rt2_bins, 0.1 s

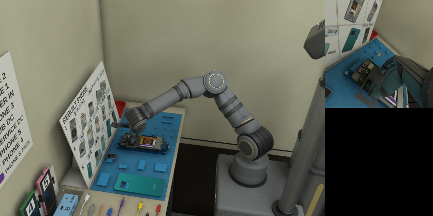R 522 -47 44, 13 1 -99, -3 -100 -1, 20, tips 13 16 91, 14 60 92, 5 37 58. Base. Camera 265 979 928, 12 -81 -57, -99 -16 3

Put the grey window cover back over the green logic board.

0 130 125 126 129 128 128 202 128 128 128 128 128 128 128 128 128 128 128 128
